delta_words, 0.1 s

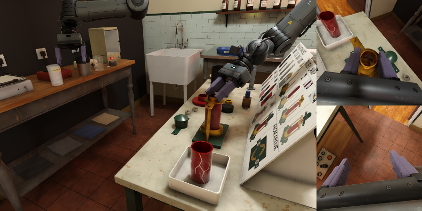R -388 164 887, 12 82 -56, -98 0 -21, 94. L 184 251 648, -74 60 -31, -38 0 92, 41. Base. Camera 415, -2 40 91, 100 4 0

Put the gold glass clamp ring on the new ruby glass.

R right 0 L right 0 tipaway 0 open 19 B500500500
